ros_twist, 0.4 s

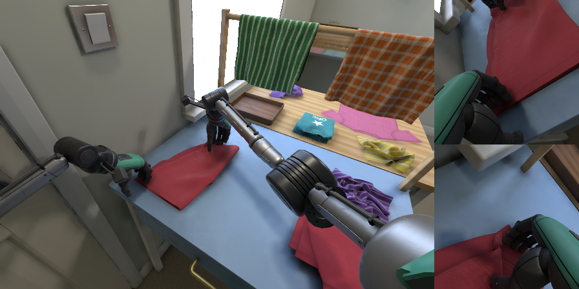R 684 -231 807, -21 17 -96, 76 -59 -27, 51, tips 15 14 124, 21 80 126, 4 80 125, -12 80 122, -28 82 109. L 571 47 800, -3 5 -100, -63 77 5, 50, tips 15 -14 125, 21 -79 126, 4 -79 125, -13 -80 122, -28 -82 109. Base. Head -20 32. Camera 151 -31 1281, 71 -29 -64, -34 -94 5

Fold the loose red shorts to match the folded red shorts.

right_twist: {linear: {x: 0.007, y: -0.008, z: -0.007}, angular: {x: 0.00, y: 0.00, z: 0.00}}
right_gripper: {position: 0.050}
right_thumb: {thumb_x: 0.000, thumb_y: 0.000, thumb_z: 0.000}
right_index: {index_x: 0.000, index_y: 0.000, index_z: 0.000}
right_middle: {middle_x: 0.000, middle_y: 0.000, middle_z: 0.000}
right_ring: {ring_x: 0.000, ring_y: 0.000, ring_z: 0.000}
right_little: {little_x: 0.000, little_y: 0.000, little_z: 0.000}
left_twist: {linear: {x: 0.000, y: 0.000, z: 0.000}, angular: {x: 0.00, y: 0.00, z: 0.00}}
left_gripper: {position: 0.049}
left_thumb: {thumb_x: 0.000, thumb_y: 0.000, thumb_z: 0.000}
left_index: {index_x: 0.000, index_y: -0.001, index_z: -0.003}
left_middle: {middle_x: 0.000, middle_y: 0.000, middle_z: 0.000}
left_ring: {ring_x: 0.000, ring_y: 0.000, ring_z: 0.000}
left_little: {little_x: 0.000, little_y: 0.000, little_z: 0.000}
cmd_vel: {linear: {x: 0.000, y: 0.000}, angular: {z: 0.000}}
head: {pan: 0.00, tilt: 0.00}
